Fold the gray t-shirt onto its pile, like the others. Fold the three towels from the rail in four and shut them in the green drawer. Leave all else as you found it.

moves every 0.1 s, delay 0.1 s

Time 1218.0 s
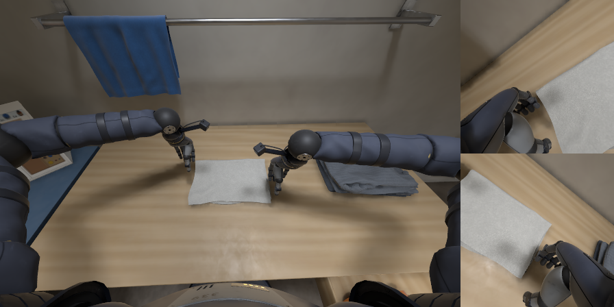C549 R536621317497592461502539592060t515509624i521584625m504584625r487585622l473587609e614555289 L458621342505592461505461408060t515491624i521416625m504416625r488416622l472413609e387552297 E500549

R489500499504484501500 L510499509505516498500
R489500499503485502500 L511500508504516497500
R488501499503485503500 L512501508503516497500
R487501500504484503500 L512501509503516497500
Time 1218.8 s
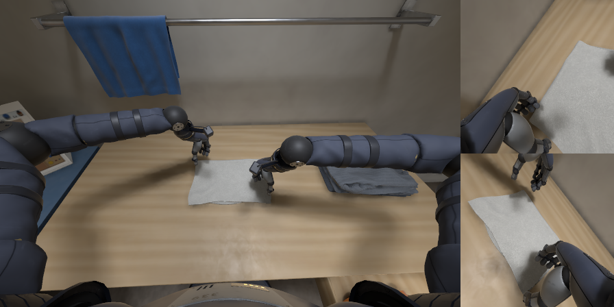C549 R525622317508596473457527586060t515509624i521584625m504584625r487585622l473587609e611555292 L468621350493596473458473414060t515491624i521416625m504416625r488416622l472413609e392554301 E500549

R486503500504485503500 L514503507504515497500
R486503500503485503500 L514503507504515497500e509502506
R486503499503485503500 L514502507504516498500
R487503499503485503500 L514502506504516498500
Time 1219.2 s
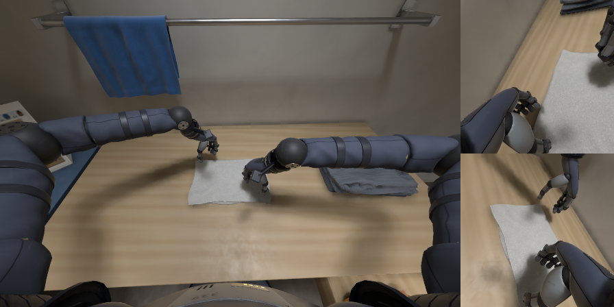C549 R519623318509598481437521575060t515509624i521584625m504584625r487585622l473587609e609557294 L475623353492598480437480425060t515491624i521416625m504416625r488416622l472413609e395556303 E500549

R487503499503485503500 L514503505503515497500
R486503499503486503500 L514504505503514497500
R486504500503486502500 L513504504503514497500
R487504500503486502500 L513504504503515497500
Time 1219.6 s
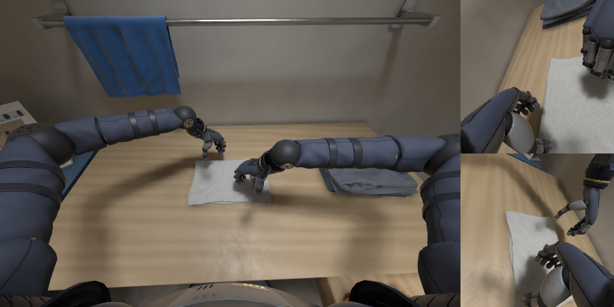C549 R513624318509599487421515560060t515509624i521584625m504584625r487585622l473587609e607558296 L481624356492599487421486440060t515491624i521416625m504416625r488416622l472413609e399559305 E500549

R487504499503487503500 L512504503503514498500
R488505499503488503500 L513504502504513498500
R489505499503488502500e495500505 L512505502503513498500
R489504499503488502500e494500505 L511504502503513498500
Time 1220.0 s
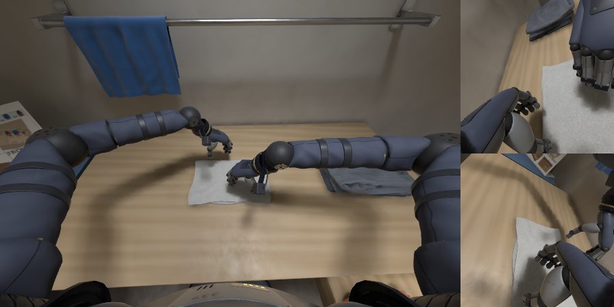C549 R507627318508599493411510544060t515509624i521584625m504584625r487585622l473587609e604560298 L486626357493600494410491458060t515491624i521416625m504416625r488416622l472413609e403562307 E500549

R489504500503488503500e494502504 L510504501503513498500
R490505499502488503500e494501504 L510505500502512497500
R491507498501489502500 L510507500501511497500
R491510500501489502500 L509510500501511498500
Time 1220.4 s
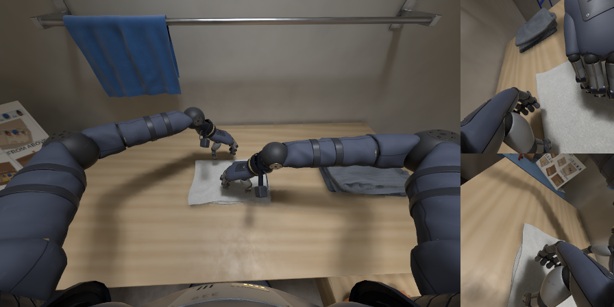C549 R503628318505600498404505527060t515509624i521584625m504584625r487585622l473587609e601560300 L491628358496600498403495476060t515491624i521416625m504416625r488416622l472413609e406566308 E500549

R491514500501489502500 L509514500501511498500
R492516500501490502500 L508517500501510498500
R493518499500490502500 L508518499500510498500
R492518499500491502500 L508517499500509498500e513511502
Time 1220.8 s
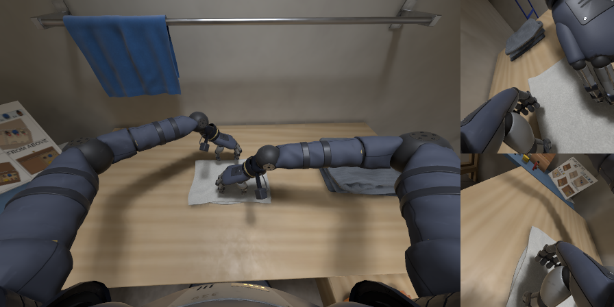C549 R499635317502600500401502511060t515509624i521584625m504584625r487585622l473587609e597563302 L495635358498600500400498491060t515491624i521416625m504416625r488416622l472413609e411572309 E500549

R493516500500492502500 L507516500500508498500e512508502
R496509500 L503510500501505499500e507506501
L501503500
R500500499 L500499500500500500500
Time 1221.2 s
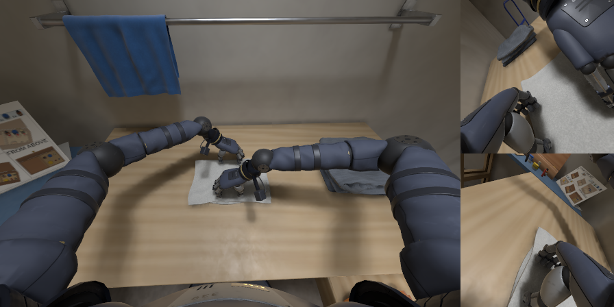C549 R496640318500600500400500502060t515509624i521584625m504584625r487585622l473587609e594567303 L497640358501600500400501501060t515491624i521416625m504416625r488416622l472413609e416576309 E500549

hold
hold
R500500500500499500500 L500501500
R500501500 L499502500
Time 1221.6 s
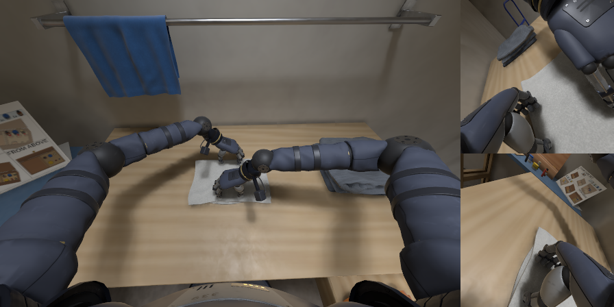C549 R497640317500600500400500502060t515509624i521584625m504584625r487585622l473587609e594567304 L497640358501600500400501501060t515491624i521416625m504416625r488416622l472413609e416576309 E500549

R500503500 L499503500
R500504500 L500504500
R500504500 L501504500
R500504500 L500504500
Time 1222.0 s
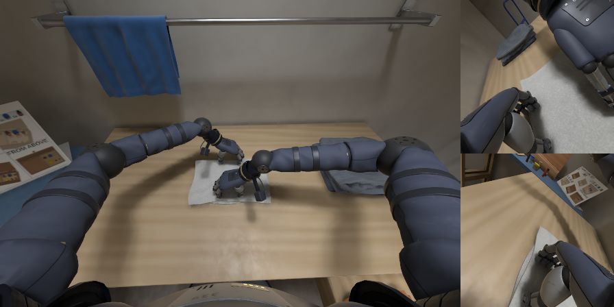C549 R497642318500600500400500501060t515509624i521584625m504584625r487585622l473587609e594568304 L497641358501600500400501501060t515491624i521416625m504416625r488416622l472413609e416577309 E500549

R500504500 L500503500
R500504500 L500504500
R500504500 L500504500
Rm500501501 L500504500
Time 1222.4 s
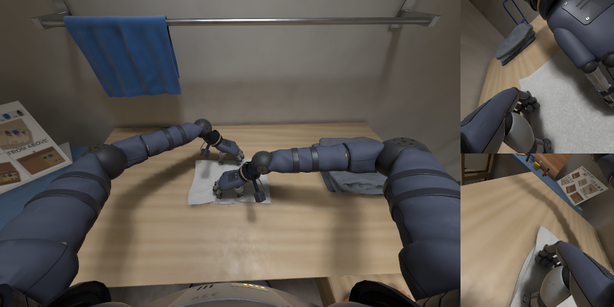C549 R496643318500600500400500501060t515509624i521584625m504584625r487585622l473587609e594568304 L497643358501600500400501501060t515491624i521416625m504416625r488416622l472413609e417578309 E500549

Ri500500501 Lt501500500
Rm499501501
Li500499500
Ri500501500m499502501
Rm500502501 Li500499501m500499500
Rt500505501i500497500m500496501r500496500l500496500 Lt501495500i500504500m500504500r500504500l500504500
Rt500506500i500496500m500495500r500495500l500495500 L500504500t500494500i500505500m500505500r500505500
Rt500505500i500495500m500495500r500495500 Ll500504500
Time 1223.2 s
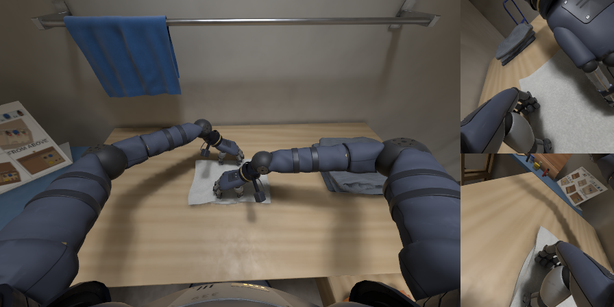C549 R496643318500600500400500501058t515510625i521583626m504583626r487583622l473584609e594569304 L497643358501600500400501501058t515490624i521417625m504417625r488417622l473416609e417578310 E500549

Rt500504500m500494500r500495500l500496500 L499505500t500495500i500505500m500505500r500505500l500504500
Rt500504500i500495500m500494500r500495500l500495500 Lt500495500i500505500m500505500r500505500l500504500
Rt500504500i500495500r500495500 Li500505500r500506500l500504500
Rt500505500i500495500m500494500r500495500l500496500 Lt500495500i500505500m500505500r500506500l500504500
